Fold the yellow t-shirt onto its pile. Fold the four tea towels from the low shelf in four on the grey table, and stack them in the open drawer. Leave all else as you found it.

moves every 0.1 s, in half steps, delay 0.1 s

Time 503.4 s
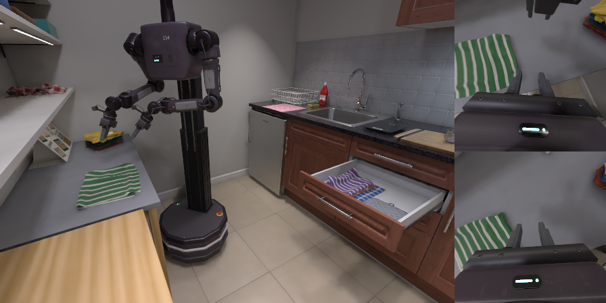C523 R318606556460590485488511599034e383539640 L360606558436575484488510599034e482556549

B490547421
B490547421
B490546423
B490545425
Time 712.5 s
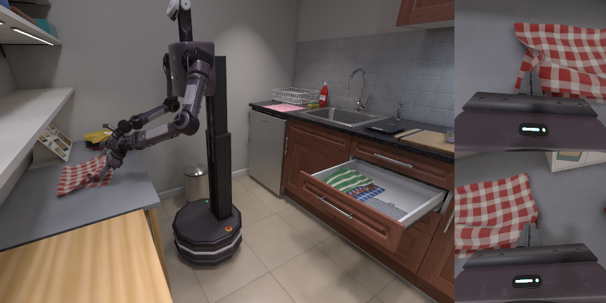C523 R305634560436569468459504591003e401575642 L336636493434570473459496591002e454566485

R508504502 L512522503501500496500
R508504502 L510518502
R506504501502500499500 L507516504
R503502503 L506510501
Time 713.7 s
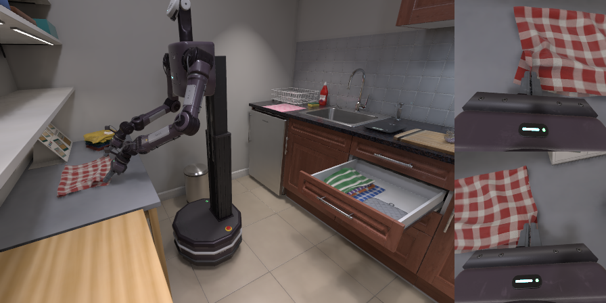C523 R307637562437571469459503591003e403575642 L340644495435571473458496591002e455567487

R509504504 L517502506
R507504506 L517502506
R507504506 L517502506
R507506504 L517502506
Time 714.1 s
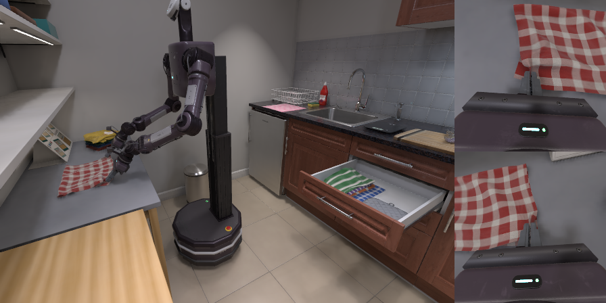C523 R309638563437571469459503591003e404575643 L342644496435572474459496591002e457567486

R507504504 L516502504
R505502503 L512502503
L508502502
hold
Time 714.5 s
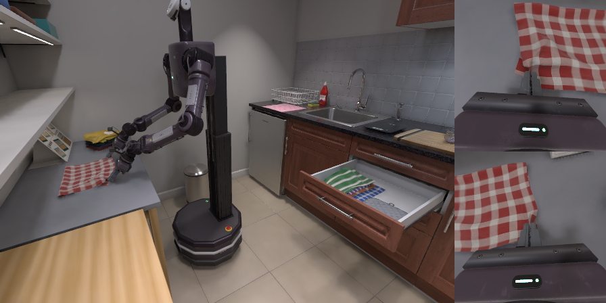C523 R310640563437571469458503591003e404575643 L344644496435572474459496591002e459567485

hold
R502502500 L504500501
R502506500 L504498501
R500508500 L504496501
R500506500500500500510 L502494499500500500510
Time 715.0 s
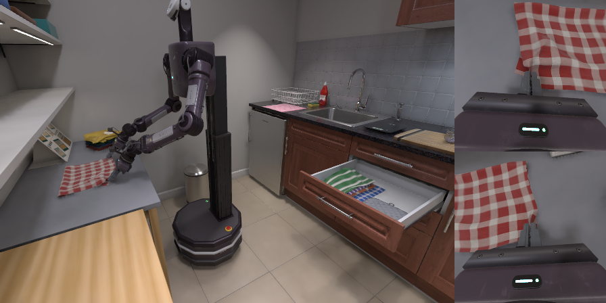C523 R310641563437571469459503591003e404575643 L345643497436572474459496591002e459567485

R499502504500500500509 L503494495500500500509
R498496508500502502520 L506494493500500500520
R498494510 L506494491
R498494510500500500526 L506494491500500500522
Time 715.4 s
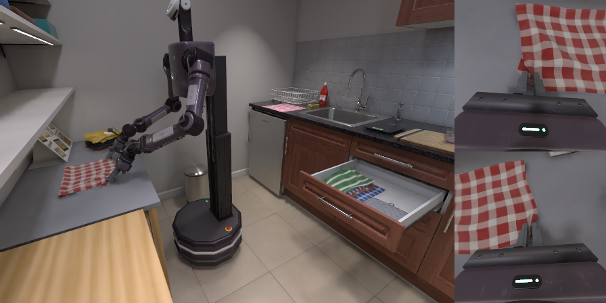C523 R309641564436570469459503591013e404575643 L345643496436572474459496591012e460567485

R498494510 L506494491
R498494510500500500522 L506494491500500502534
R498494510e492496508 L506492491
R498492508 L506492493500500500500
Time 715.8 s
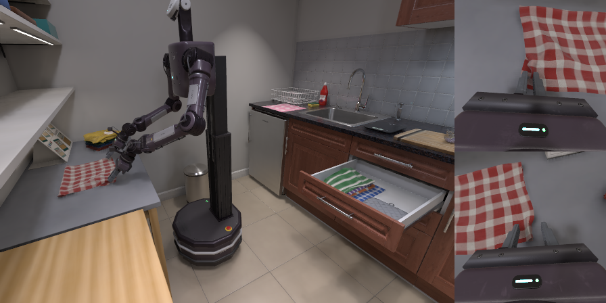C523 R308640566436570469459503591045e404574644 L346642493435572474459496591011e461567483

R499484504 L503486495
R501478502 L502478499
R501470502 L502468500e501492488
R502462500 L502462500e501490486
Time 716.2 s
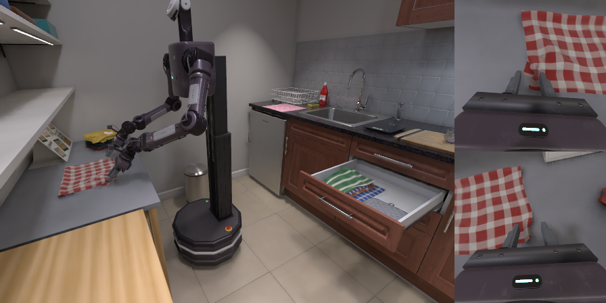C523 R307637567436571469459503591045e404574646 L347638492436572474459496591045e463566482

R502460500 L502460500e503492488
R502462500 L502462500
R502468500 L502468499
R502476500 L502476500
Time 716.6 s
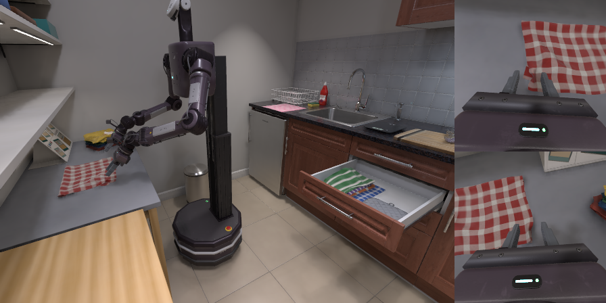C523 R307628567436570469459503591045e404573649 L347630492435572474459496591045e464564479

R500486500 L501486502
R502494500
L500498500
hold
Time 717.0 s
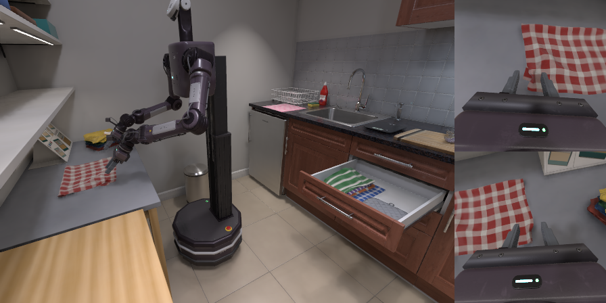C523 R307626567436570469459503591045e404573649 L347627493436572474459496591045e465563478

L500500498
L500508494498500500500
L498516485495500497500
L495524478493500494500
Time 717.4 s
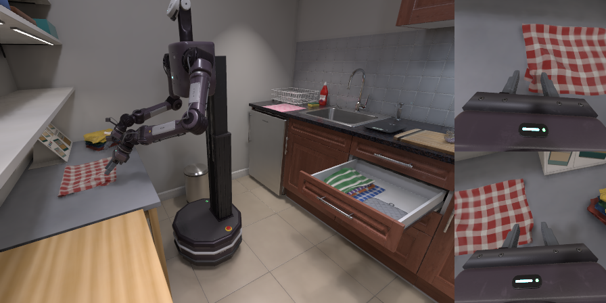C523 R308626567436570469459503591045e404573649 L346629491436572473459498591045e464563478

L494530474493500494500
L495532470493500494500
L495530470493500494500
L496524476493500494500
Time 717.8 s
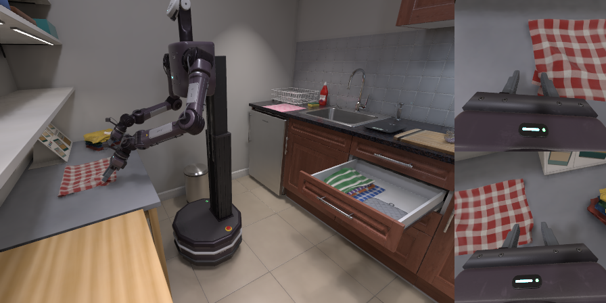C523 R307626567436570469459503591045e404573649 L345636485439573469459505591045e461564479

L496520483495500497500
L499516489
L501512496498500500500
L502512500
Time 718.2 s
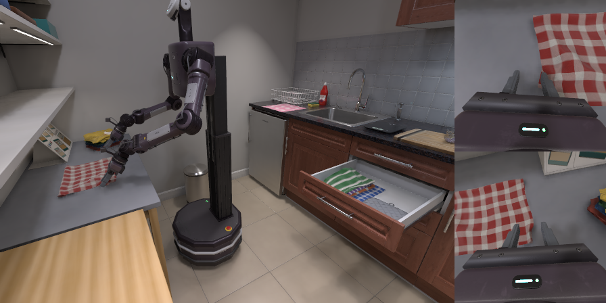C523 R307626567436570469459503591045e404573649 L344640481441574467459508591045e458564481

L502512500
L502512500
L503510503
L507504504
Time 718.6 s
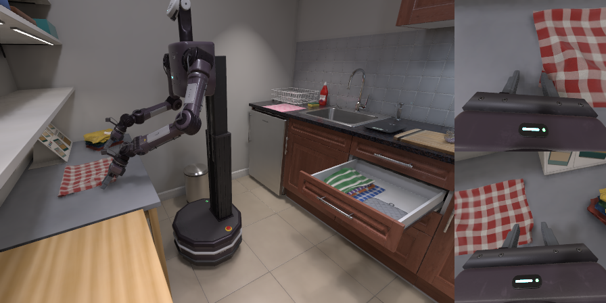C523 R307626567436570469459503591045e404573649 L344643481441574466459509591045e457565482

L513502507
L516502508
L517500506
L517500506500500498500
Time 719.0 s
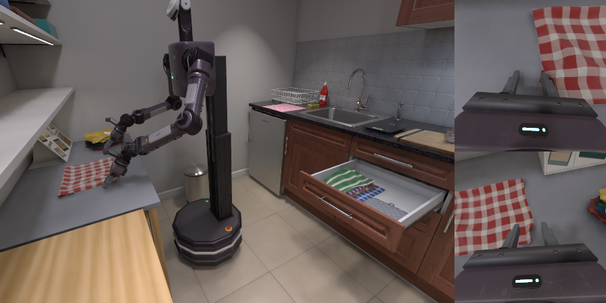C523 R307626567436570469459503591045e404573649 L346643483441573467459508591045e458565482

L517502506e504496493
L517502506
L517500506
L517500506
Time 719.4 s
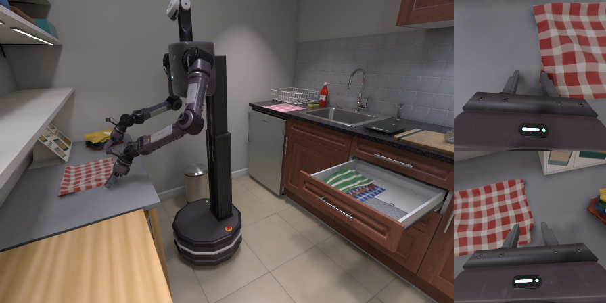C523 R307626567436570469459503591045e404573649 L348643484441574467459508591045e460564480

L515500506
L513500505
L509500504
hold
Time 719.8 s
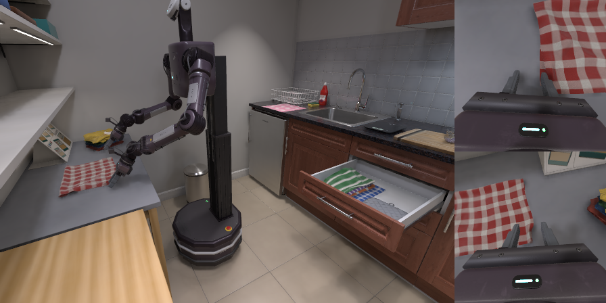C523 R307626567436570469459503591045e404573649 L351643485441574467459508591045e462564480

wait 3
R501498502 L503496503
R503498505500502500500 L505488505
R506500508499504498500 L504478509500502500500
R510500511499504498500 L501470511500504500500
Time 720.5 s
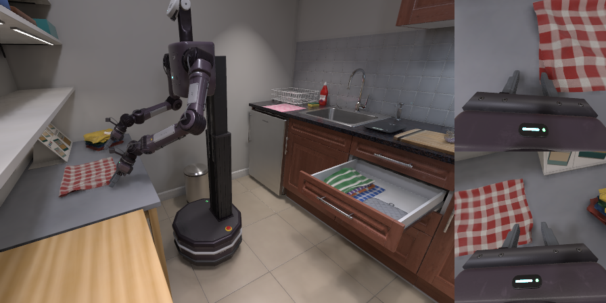C523 R307626568436571469460503591045e404573649 L352643486442574467459509591045e463564480

R509498515500506498500 L503464513500504500500
R508498517500508498500 L504460517500504500500
R512500517500510498500 L505460522500504500500
R513500522501510496500 L506464526500504500500
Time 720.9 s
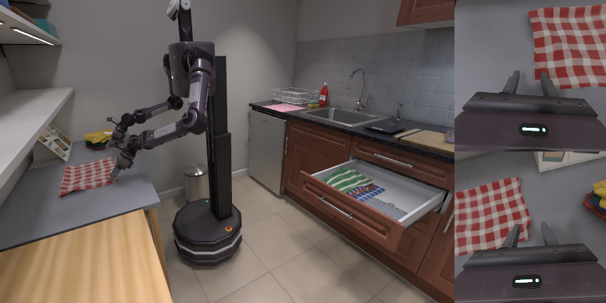C523 R309626570436572472464504593045e406572651 L352635489441574469462509592045e465563478

R514500524499510496500 L508474533502508500500
R514500526499512496500 L509486539502512500500
R516498527499514496500 L509492546500514502500
R519500530501516494500 L510494552500516502500
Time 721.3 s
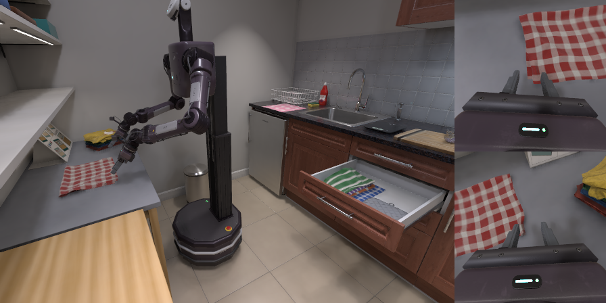C523 R312626575436574477472505596045e409572652 L353629496439574473468508594045e467562477

R519500532501516494500 L511494554502518500500e497498497
R519500532500516494503 L512496559502518499500
R519500532499516496500 L511494561500516500500
R521500532501516496500 L514496566500516500503
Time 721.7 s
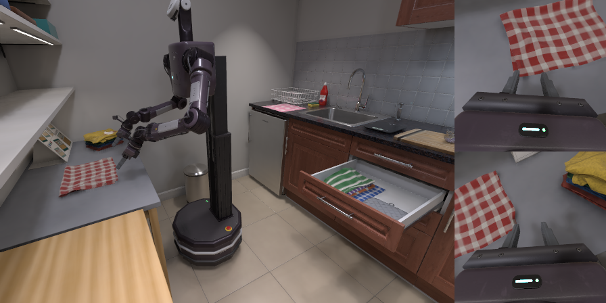C523 R315626582437577485484506599045e413572654 L355629508436574482480507598045e466562476

R520500534501516494500 L514496567502518500500
R521500532500516494500 L516496568502518500500
R519500532500516494500 L515496570502518500500
R519500532500516494500 L516496574502518500500
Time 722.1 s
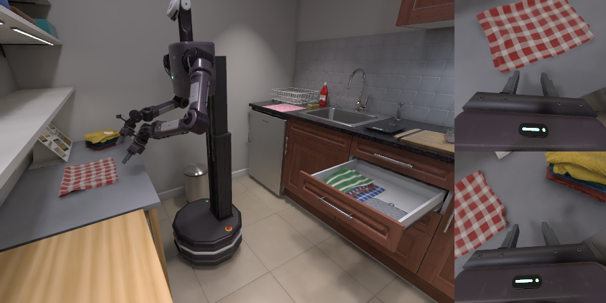C523 R320627590439579493497507600048e416571656 L358628523434574491493506600047e466563478

R521500532501516494500 L516496576502516500500e483506512
R521498532501516496500 L517496581500516500500
R519500532499516496500 L519496581500518500500
R519500532500516494500 L518498585502518500500
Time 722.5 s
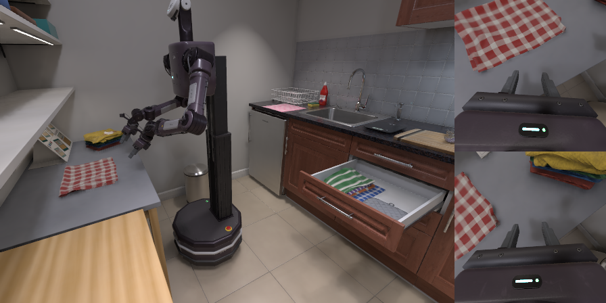C523 R324627597442582500509506599048e419569658 L361627540433574500507506600048e462565481

R521500530500516494500e503494511 L519498587502518500500
R521498530501516494500e503494513 L521498590502518500500
R521500532501516494500e506496508 L520498592502516500500
R521500530500516494500 L522498594500516500500
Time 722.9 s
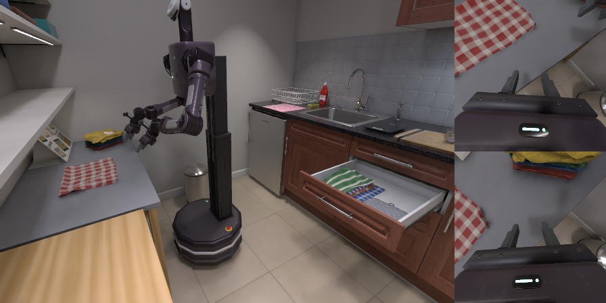C523 R328627604447584507522506597048e421568660 L365627560434574510520505598048e458568487

R520498528499514496500 L522498592500516500500
R520500528501514496500 L523498590502516500500e474510539
R518500525501514496500 L521498582502514500500e476508537
R515498520501512496500 L517498572502512500500e480508536
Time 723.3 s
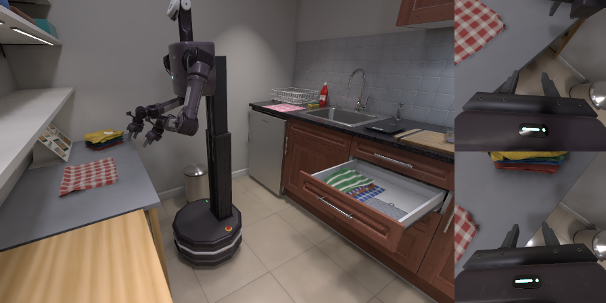C523 R332627611451586513533505594048e424567662 L369627581436574519532504595048e452571496

R512498517501508496500 L517500562500512498500e485506533
R511500513501506496500 L514498551500510498503
R510500511500506498500 L511498538502506500500
R506498508500504500500 L508498525502504500500
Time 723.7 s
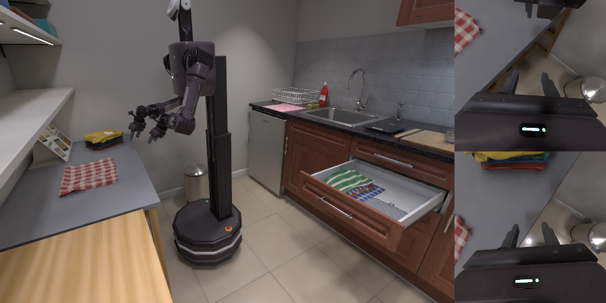C523 R334627615455588516540503592048e425566662 L371627595438574525540503591048e448572503

R505496503500502500500 L505498514
L503498503500500500503
hold
hold
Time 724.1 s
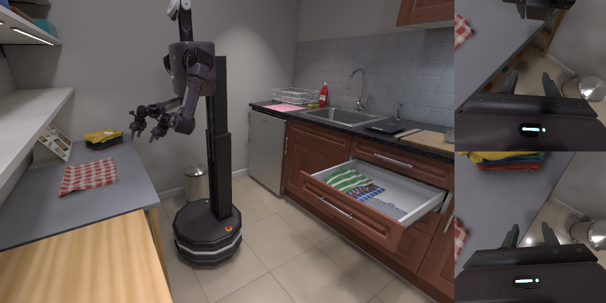C523 R335627616456588517542503591048e426566663 L372627599438574526542503591051e447573506

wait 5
R502500499
hold
hold
hold
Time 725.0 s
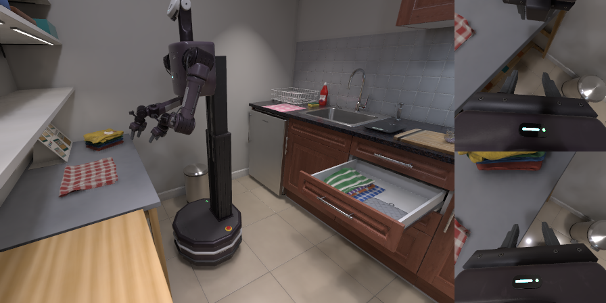C523 R335627616456588517542503591048e426566663 L372627599438574526542503591051e447573506

B502498503
B507492514
R500498498 B513484530
B520476544
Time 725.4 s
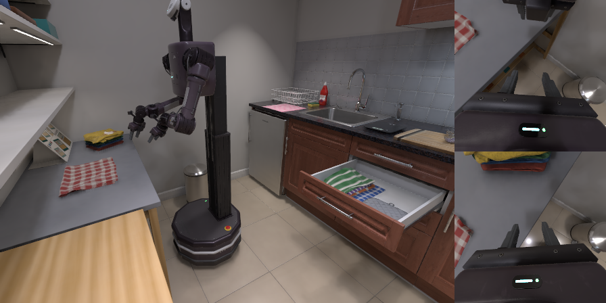C523 R332627613455588516539503592048e423566663 L370626597437574524539503592051e447573506

L496502501 B526470555
B530466563
B532464568
B532464569
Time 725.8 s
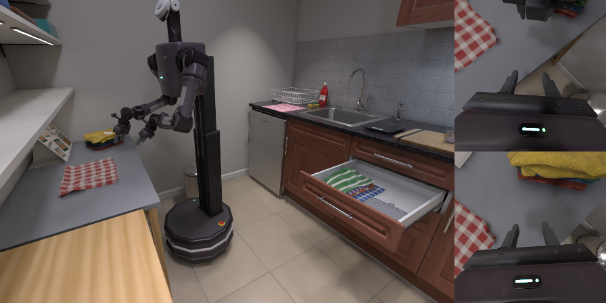C523 R310627596453588508522503597048e394566661 L350627587434574513522503597051e443573510

B530466565
B527470558
B523475549
B516481536
